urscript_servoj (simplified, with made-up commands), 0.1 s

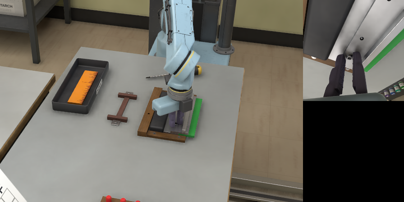R joints -5 41 9 77 -27 73 -47, 649 109 31, 0 0 -100, -67 74 0, 14. Torso joints 412. Camera 1795 258 903, -80 -16 -57, -21 98 3
servoj([-0.0876, 0.7237, 0.1630, 1.3477, -0.4726, 1.2716, -0.8239])
rq_move(204)
set_torso([0.412])

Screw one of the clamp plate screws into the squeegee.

servoj([-0.0209, 0.7274, 0.2732, 1.3584, -0.5573, 1.2767, -1.2435])
